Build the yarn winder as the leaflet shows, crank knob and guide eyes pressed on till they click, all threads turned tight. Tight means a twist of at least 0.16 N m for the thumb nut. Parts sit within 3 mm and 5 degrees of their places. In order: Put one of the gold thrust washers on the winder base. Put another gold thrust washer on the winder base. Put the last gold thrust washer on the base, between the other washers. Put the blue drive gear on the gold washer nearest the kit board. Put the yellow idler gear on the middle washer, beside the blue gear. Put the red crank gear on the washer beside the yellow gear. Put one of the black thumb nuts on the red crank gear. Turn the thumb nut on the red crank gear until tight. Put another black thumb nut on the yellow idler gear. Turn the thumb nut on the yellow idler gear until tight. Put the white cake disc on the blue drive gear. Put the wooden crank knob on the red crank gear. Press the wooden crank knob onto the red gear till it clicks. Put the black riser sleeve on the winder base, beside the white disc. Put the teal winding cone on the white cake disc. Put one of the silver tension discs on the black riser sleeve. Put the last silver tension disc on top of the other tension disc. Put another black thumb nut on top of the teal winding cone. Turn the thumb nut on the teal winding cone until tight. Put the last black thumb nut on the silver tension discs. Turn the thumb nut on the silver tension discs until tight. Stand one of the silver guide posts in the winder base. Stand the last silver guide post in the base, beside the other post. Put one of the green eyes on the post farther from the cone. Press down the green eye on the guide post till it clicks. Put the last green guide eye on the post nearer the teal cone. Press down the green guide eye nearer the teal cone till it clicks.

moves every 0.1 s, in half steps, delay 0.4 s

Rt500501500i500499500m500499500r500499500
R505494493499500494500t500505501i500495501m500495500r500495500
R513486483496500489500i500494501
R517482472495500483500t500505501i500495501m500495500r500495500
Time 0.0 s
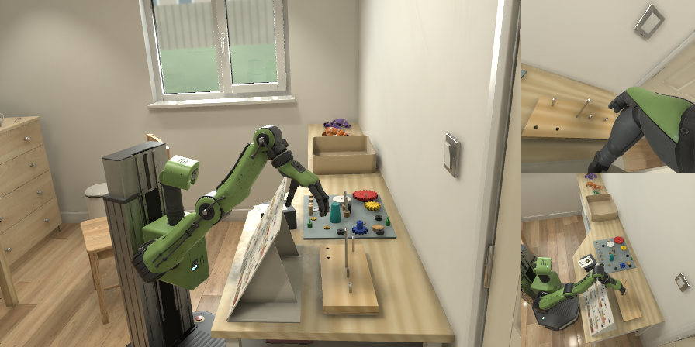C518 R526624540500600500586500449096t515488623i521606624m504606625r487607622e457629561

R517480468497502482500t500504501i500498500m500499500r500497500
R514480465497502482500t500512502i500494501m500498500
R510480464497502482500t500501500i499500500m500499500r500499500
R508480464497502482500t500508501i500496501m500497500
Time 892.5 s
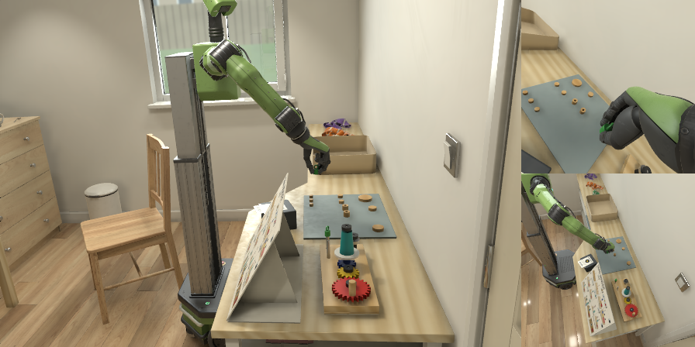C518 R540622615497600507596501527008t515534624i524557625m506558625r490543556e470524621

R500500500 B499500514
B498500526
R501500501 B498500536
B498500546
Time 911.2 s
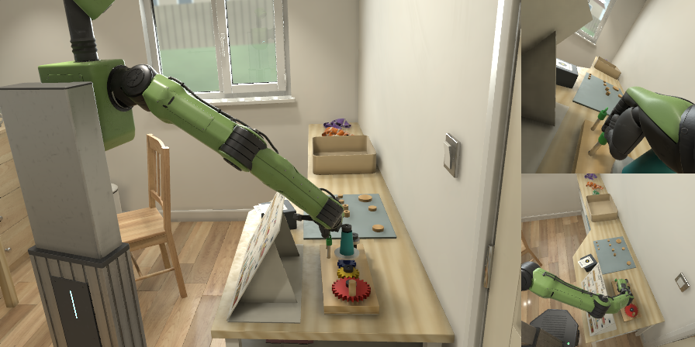C518 R542656556501595532531469590000t521545580i518548625m506543575r490540567e487569504

R502512496500504500500
R502514496500506500500
R500516496i500499500
hold
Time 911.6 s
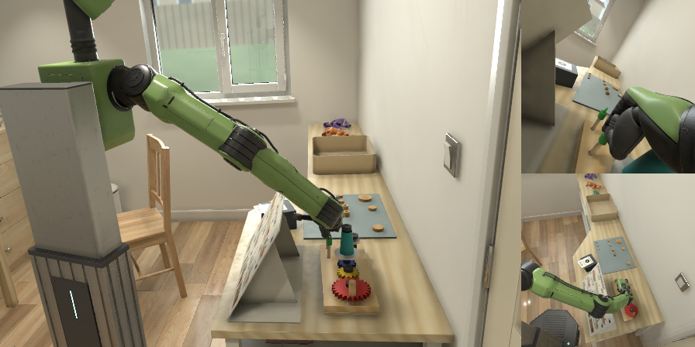C518 R542656556501595532531470590000t521545580i517548625m506543575r490540567e487569504

hold
hold
Ri500497499
hold
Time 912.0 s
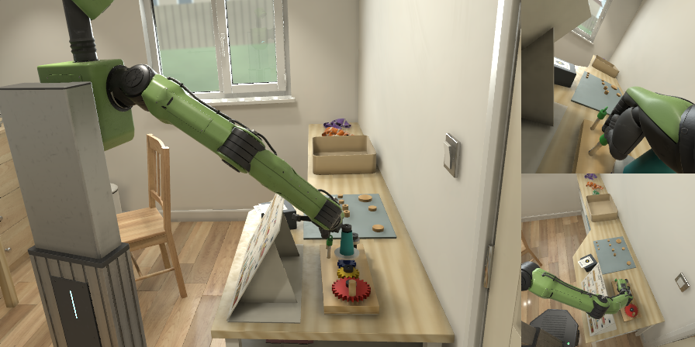C518 R542658556502595532534470589000t521545580i517550625m506543575r490540567e487570504

Ri500496499
Ri501495498
R500498500
R497494501498496499500
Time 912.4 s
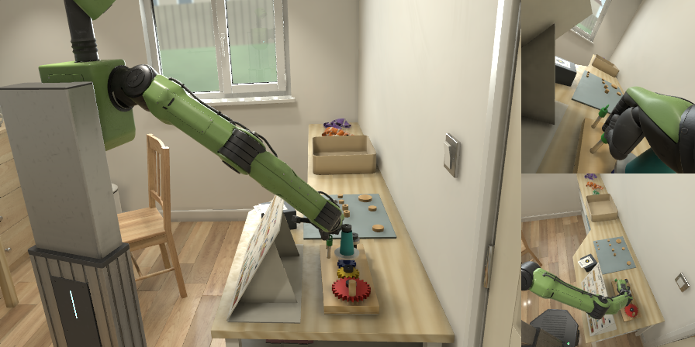C518 R542658556502595532534470589000t521545580i517550625m506543575r490540567e487570504

R498492499498494499500i500499500
R499488497500494500500i500499500
R501488498500494500500i500499500
R503488499500494500500
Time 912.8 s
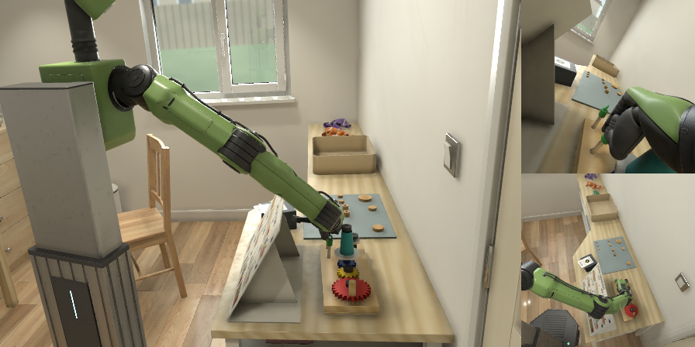C518 R542658556502595532534470589000t521544580i517547624m506543575r490540567e487570504

R501492498
R503496495500500500500
R504500493500502500500
R505500494i499501500
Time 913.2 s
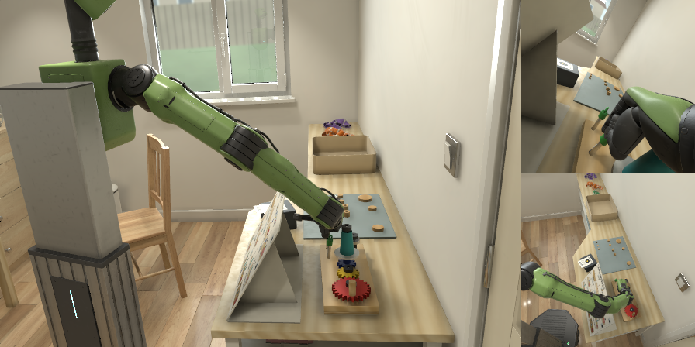C518 R542656556500595531529470591000t521544580i517547624m506543575r490540567e488568504

R504502493500502500500
R506502492500504500500
Ri499501500
R502502496
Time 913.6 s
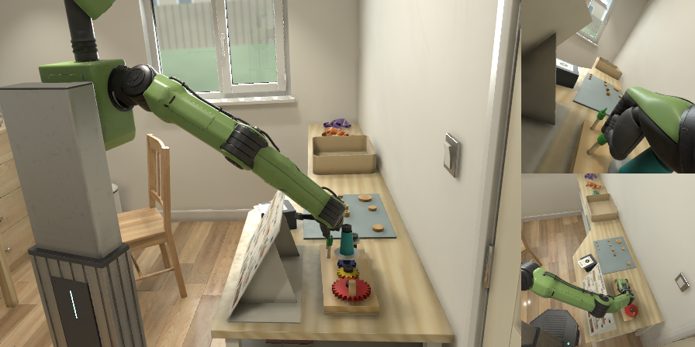C518 R543655555500595531529470591000t521544580i518546624m506543575r490540567e488568504

R501504498i499502501
R501506498500502500500
R501508498500504500500i499502501
R501508498
